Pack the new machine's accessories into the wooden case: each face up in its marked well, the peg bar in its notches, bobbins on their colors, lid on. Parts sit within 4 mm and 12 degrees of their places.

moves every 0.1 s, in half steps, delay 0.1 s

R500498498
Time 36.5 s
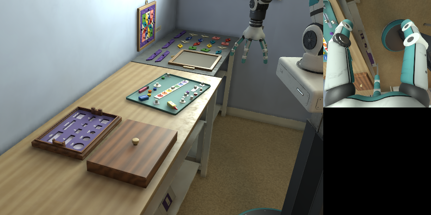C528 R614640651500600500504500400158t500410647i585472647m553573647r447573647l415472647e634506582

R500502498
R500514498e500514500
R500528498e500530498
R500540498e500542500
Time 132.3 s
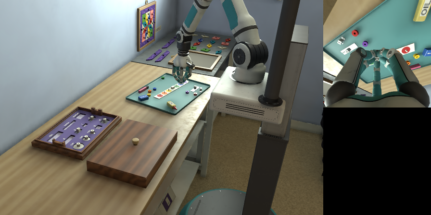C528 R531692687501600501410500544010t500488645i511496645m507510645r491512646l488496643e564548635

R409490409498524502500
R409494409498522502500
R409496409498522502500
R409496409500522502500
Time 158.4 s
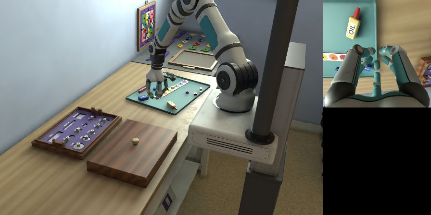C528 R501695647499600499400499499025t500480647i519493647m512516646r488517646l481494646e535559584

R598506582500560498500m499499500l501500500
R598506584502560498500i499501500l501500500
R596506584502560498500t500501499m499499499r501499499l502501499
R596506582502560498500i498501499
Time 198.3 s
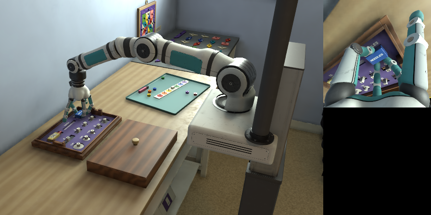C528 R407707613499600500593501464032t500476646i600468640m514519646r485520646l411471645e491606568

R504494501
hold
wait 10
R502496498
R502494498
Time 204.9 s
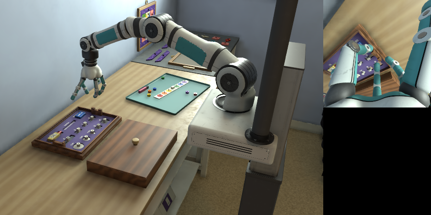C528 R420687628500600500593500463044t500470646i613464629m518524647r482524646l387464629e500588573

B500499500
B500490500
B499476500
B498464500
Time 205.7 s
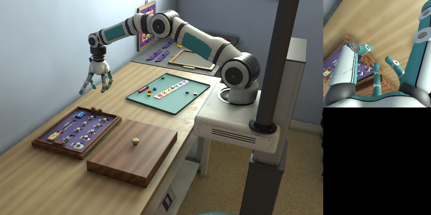C528 R428687644500600500593500462044t500470646i613464629m518524647r482524646l387464629e506588588

hold
hold
hold
hold
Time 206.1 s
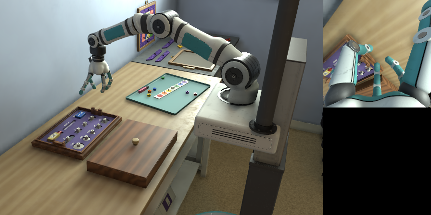C528 R427687642500600501593500463044t500470646i613464629m518524647r482524646l387464629e506588588

hold
hold
R507490505500492500500t500501501m498499500r501500501
R515484512500480500500t500504501m496496500r503497501
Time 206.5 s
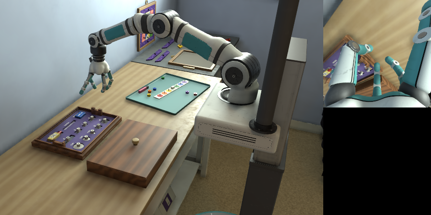C528 R427687643500600500593500463044t500470646i613464629m518524647r482524646l387464629e507588589

R525486524500464500500t500508500m495493500r505494500
R536494533500448500500t500506500m497495500r506492500
R548500547500432500500t500506500m497495500r503495500
R553504554500418500500t500505500m497496500r503496500
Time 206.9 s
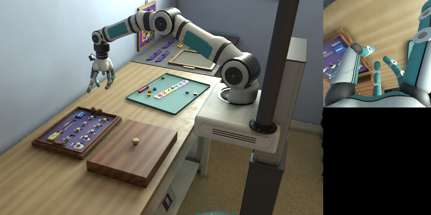C528 R432685648500600500599500488031t500476647i613464629m514519647r486519647l387464629e509586591

R557508558500412500500t500504498i499500501m497497498r502497498l501500501
R559512558500410500500t500502500i500499500m499499500r501498500l500499500
R559514556500410500500t500502499i500500501m499498499r501498499
R559516556500412500500t500505498i497501503m497496498r503496498l503501503
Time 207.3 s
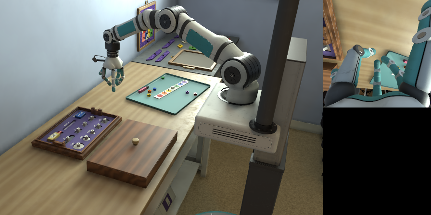C528 R444687660500600500586500551022t500481646i612463629m511515646r489515646l387463629e514585597

R557516558500412500500t500500501i500501500m500499500r501500500l500501500
R557518558500410500500t500498501i501500499r499501501l499500499
R559520556500410500500
R559520556502410500500t500499500i504498496l497499497
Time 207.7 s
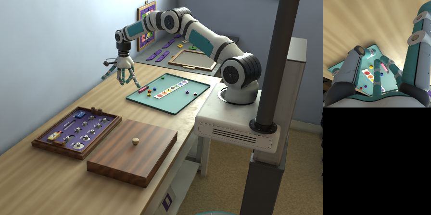C528 R457691673500600500535500594019t500482646i610465632m510514646r490514646l389464631e520589604

R557522556502410500500
R555524556500410500500i502499498
R557526556500412500500
R554526552502420500500
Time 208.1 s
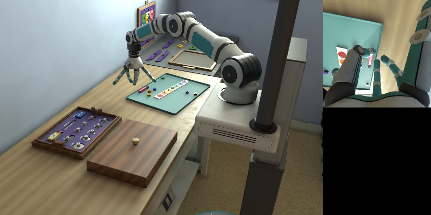C528 R469696686500600500468500595020t500481646i613463629m511514646r489515647l388464630e525595610

R546526545502430500500
R534524533502444500500
R525520524500458500500
R516516512500474500500
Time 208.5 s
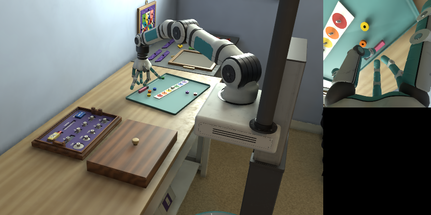C528 R479703697500600500424500565020t500481646i613463629m511514646r489515647l388464630e530604616

R509512505502488500500
hold
hold
hold
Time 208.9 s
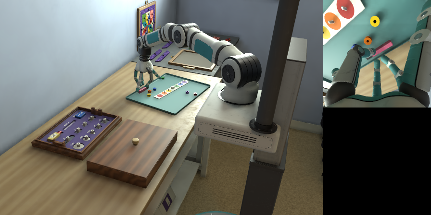C528 R481706699500600500416500555020t500481646i613463629m511514646r489515647l388464630e530607617

hold
hold
R501498496
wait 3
R501500496
R501504496500502498500
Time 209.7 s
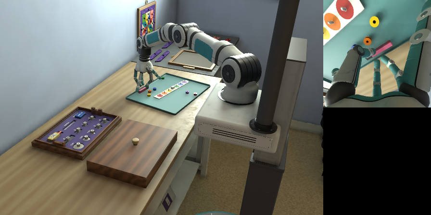C528 R481706699500600500416500555020t500481646i613463629m511514646r489515647l388464630e530607617

R501506496
R500508498500500500500
R502510498
R503508496
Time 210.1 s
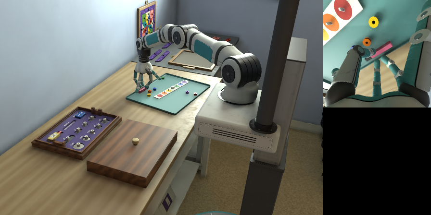C528 R480707698500600500417500556020t500481646i613463629m511514646r489515647l388464630e530609617

R502502498
R500500498
R500504498
R501504496
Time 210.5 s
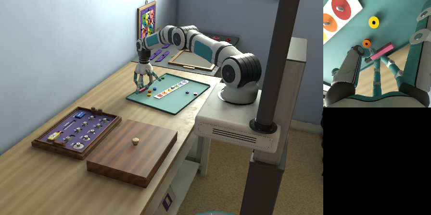C528 R481709699500600500417500556020t500481646i613463629m511514646r489515647l388464630e530610617

R503502496
hold
hold
Rt500503500m498498500r502497500l499499499
Rt500505500m497497500r503496500
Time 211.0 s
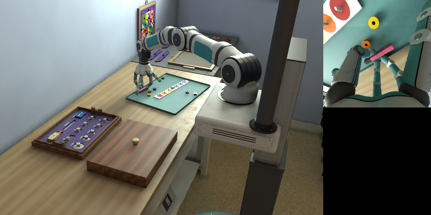C528 R481710698500600500417500555020t500481646i613463629m511514646r489515647l388464630e530611617

Rm497497500r503496500
Rt500505500m497496500r504496500l499500499
Rt500499500m497496500r501500500
Rt500504497i499500501m498497498r502496497
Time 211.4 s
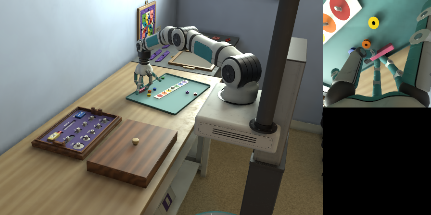C528 R481710698500600500417500555013t500485647i613463629m508512647r491512648l388463630e530611617

Rt500508495i497501503m497495496r504493495l502501502
Rt500512493i493502506m496493494r505492494l505502505
Ri492503507r504493495l507502506
Rt500511494r504493496l508502506
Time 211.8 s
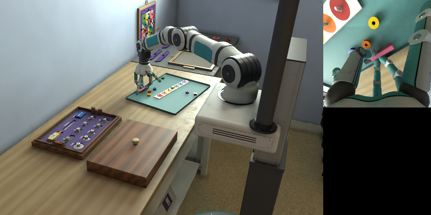C528 R481710698500600500417500555010t500486646i610464632m507511646r493510646l390465632e530611617

Ri494502505r503493496l506502505
Ri494502505l505502503
Rr503492496l504502503
R499490496
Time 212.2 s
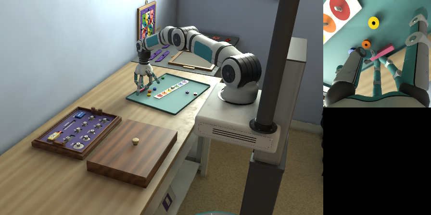C528 R481710698500600500417500555010t500486646i602467638m507511646r493511646l399467639e530611617

R495478491l505501503
R487466478500498500500l503501502
R475458462
R457456442500498500500l502500501
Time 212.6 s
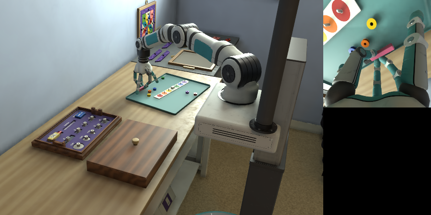C528 R479707697500600500416500555010t500486646i600468640m507511646r493511646l403469642e529606616

R442456423500496500500
R433458410500494500500
R427464401500494500500
R423470397498494500500
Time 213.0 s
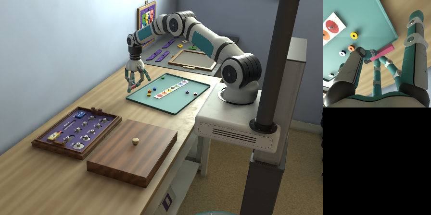C528 R467698681500600501415500552010t500486646i600468640m507511646r493510646l405469643e524591608

R423474397498494500500m497492496r502492496l501501500
R423478397500494500500
R423480397500494500500l502501501
R421484396498494500500m498492496l503501501
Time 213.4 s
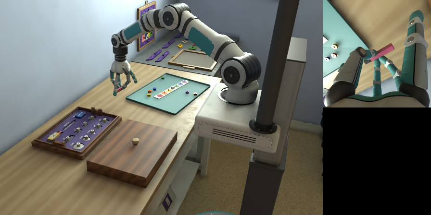C528 R450692659500600501413500549010t500486646i600468640m507511646r492510646l407470643e516582597

R421488396498494502500
R423492395500494502500l503501501
R423494395500492500500
R421498396500492500500
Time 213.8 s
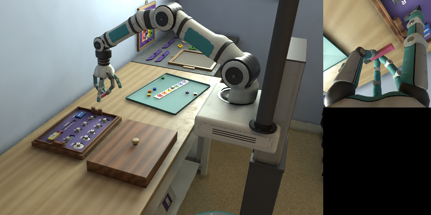C528 R432690636500600500411500545010t500486646i600468640m507510646r492510646l410471645e508581586

R421504398500494502500
R423510399498494502500
R425516399498494502500
R430524406500494502500
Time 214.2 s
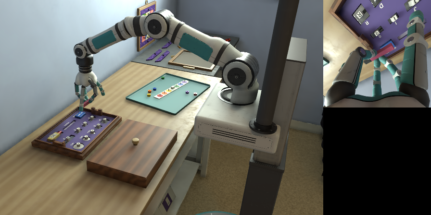C528 R414691613500600500408500540010t500486646i600468640m507510646r492510646l411471645e500587575

R438532419500496500500
R454538439500496500500
R473542460
R487534480
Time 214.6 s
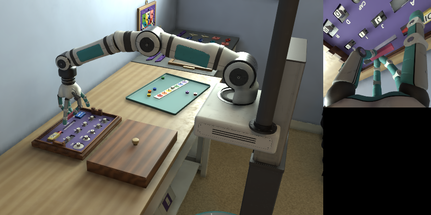C528 R400698595501600501407501536010t500486646i600468640m507510646r492510646l411471645e492601567

R495524491
R500512498
Rm498491495r501491496
hold
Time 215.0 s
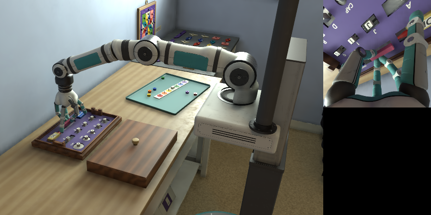C528 R398704592501600501407500536010t500486646i600468640m507510646r492510646l411471645e491608565

hold
hold
hold
R505498505
hold
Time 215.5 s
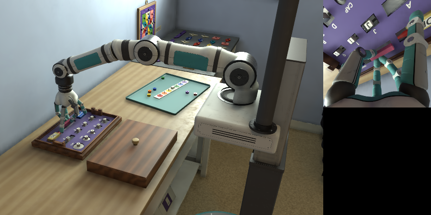C528 R398704592500600500407500536010t500486646i600468640m507510645r492510646l411471645e491608565

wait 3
Rm499492496
hold
hold
R502500500498496498500
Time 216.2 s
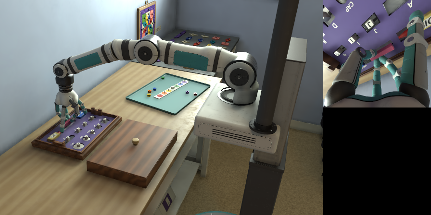C528 R398704592500600500407500536010t500486646i600468640m507510646r492510646l411471645e491608565

R502504498499494496500
R504506499
R502504498500498500500
R504506501
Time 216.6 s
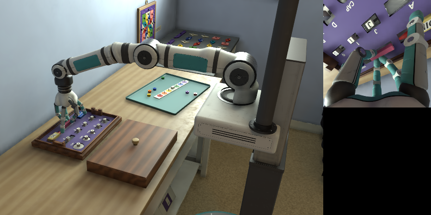C528 R398706592502600500406502534010t500486646i600468640m507510646r492510646l411471645e491612565

R504508501
R504506501
R504506501
hold
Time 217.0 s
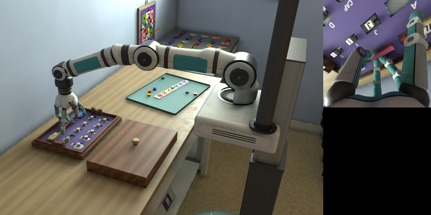C528 R398708592502600500406502533010t500486646i600468640m507510646r492510646l411471645e491613565

Rm500491496r500492497
hold
hold
Rt500506497m500496498r500496498
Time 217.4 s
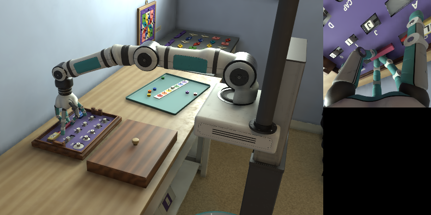C528 R398708592502600500406502533010t500486646i600468640m508510646r492510646l411471645e491614565

Rt500501500m499500500r500500499
Rt500499500m500501500r500501500
Rr499501500
Rt500499499m501500500
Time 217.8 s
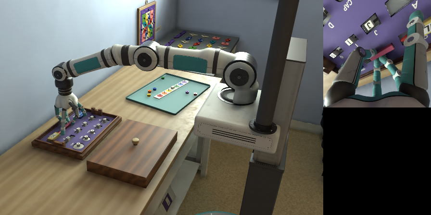C528 R398708592502600500406502533013t500484647i600468640m508511646r492511646l411471645e491614565

Rm502501500r499501500
Rt500497500m503503500r497503500
Rt500497500
Rt500498500i504499497r498503500l493498497
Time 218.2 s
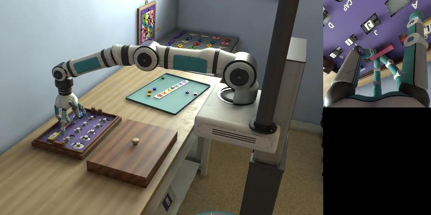C528 R398708592502600500406502533018t500482646i600468640m510513646r490513646l411471645e491614565

Ri507498495m501502500l485495492
Ri510497492l484495490
Ri507498494l486495490
Ri506498495m501501501l492497493
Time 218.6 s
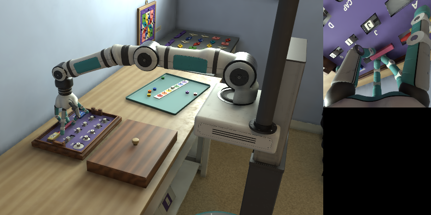C528 R398708592502600500406502533022t500481646i607465634m511515646r489515646l396466637e491614565

Ri504498496l492497493
Rt500499500i503499497
R504492501
R504484501
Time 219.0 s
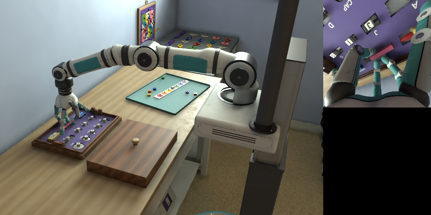C528 R398708592502600500406502533023t500480646i612464630m512516647r489515646l388463630e491614565

R507468505i501500499
R515452512
R531444526500502500500t500499501m501501500r499502501
R554446546500504500500
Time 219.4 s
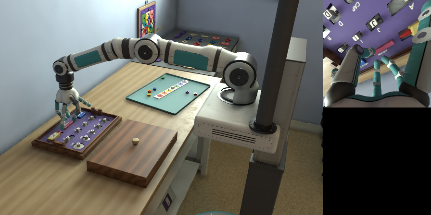C528 R400701594502600500406502533023t500480646i613464629m512516647r489515646l387463629e491607566

R574454567500506500500t500499500
R586464578500506500500r499501500
R594474583500506500500
R597482586500506500500
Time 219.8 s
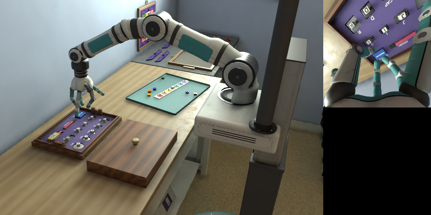C528 R416692609501600500407501537026t500479647i613464629m513517647r488517647l387463629e499586572

R597488588500506500500
R597492588500508500500
R597496588500508500500
R595500588500506498500
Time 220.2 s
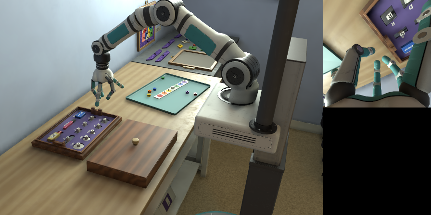C528 R437690628501600500409501542027t500479647i613464629m513517647r487517647l387463629e509574581

R595502586500506498500
R597504586500508500500
R597504586502508500500
R595506586502506500500
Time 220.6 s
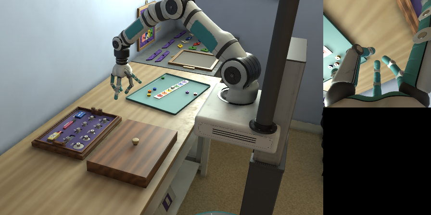C528 R458691647501600499412501547027t500479647i613464629m513517647r487517647l387463629e519570590

R595510586500506500500
R595512586500508500500
R595512586500508500500
R595512586502506500500
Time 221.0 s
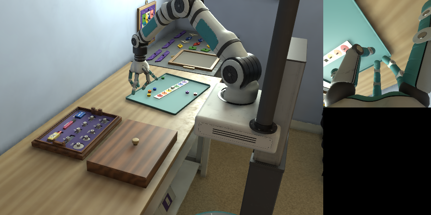C528 R479693666500600499414500551027t500479647i613464629m513517647r487517647l387463629e528571600

R596516584502506498500
R594516583502506498500
R594518583502508500500
R594520583500508500500
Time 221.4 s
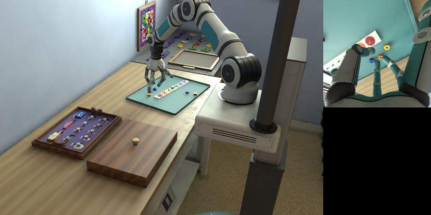C528 R500697686500600500417500555027t500479647i613464629m513517647r487517647l387463629e538576610

R587520576500506500500
R574520565502504500500
R560518551502504500500
R544516536
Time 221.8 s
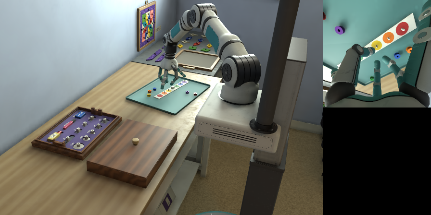C528 R518702702500600499419500559027t500479647i613464629m513517647r487517647l387463629e547586619

R529514524502502500500
R516510512
R507504505
hold
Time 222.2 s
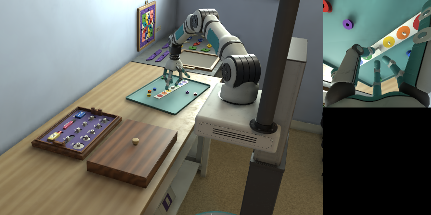C528 R523705707499600500420500560027t500479647i613464629m513517647r487517647l387463629e550592622

hold
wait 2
R501498496
R499498494
hold
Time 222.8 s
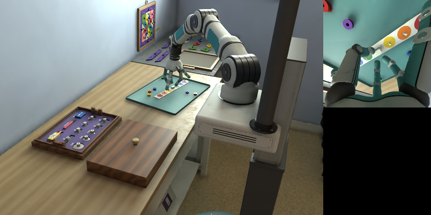C528 R523706707500600500420500560027t500479647i613464629m513517647r487517647l387463629e550592622

hold
hold
R501506496
R501514496500502498500
R501516496
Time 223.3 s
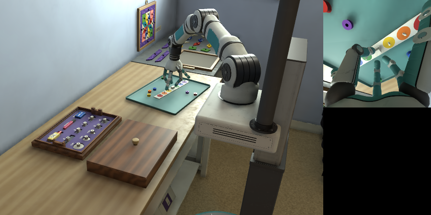C528 R523706707500600500420500560027t500479647i613464629m513517647r487517647l387463629e550592622

R501514496
R500510498
R500506498
hold
